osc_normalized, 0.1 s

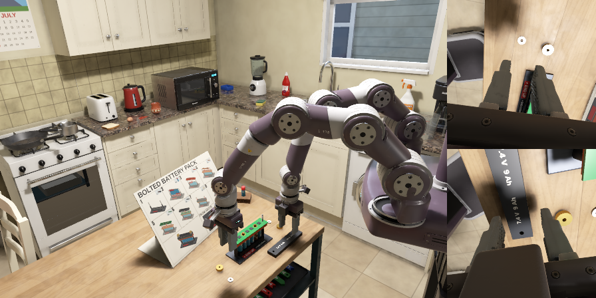R 392 1 59, -1 0 -100, 95 -31 0, 49. L 506 281 156, -1 0 -100, 95 -32 -1, 29. Base. Camera 117 982 831, 44 -80 -40, -89 -46 -5

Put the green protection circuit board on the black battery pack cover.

[0.071, 0.043, 0.118, 0.000, 0.000, 0.000, -0.08, 0.000, 0.000, 0.000, 0.000, 0.000, 0.000, 0.39, 0.000, 0.000, 0.000]
